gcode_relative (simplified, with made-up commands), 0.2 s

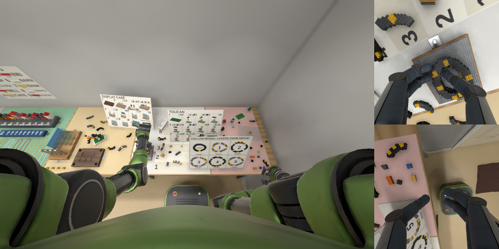R 223 -501 133, 0 0 -100, -100 5 0, 26, tips 0 -22 145, 12 21 147, -12 21 147. L 448 325 38, 2 -1 -100, -86 50 -2, 20, tips 0 20 146, 12 -18 147, -12 -17 146. Base. Head 0 59. Camera 100 0 1006, 51 0 -86, 0 -100 0

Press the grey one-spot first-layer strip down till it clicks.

T1 G91 G1 X0.0 Y0.0 Z0.0 A0.0 B0.0 C0.0 S25.7
T2 G91 G1 X-0.4 Y-0.4 Z3.3 A0.0 B0.0 C0.0 S20.9
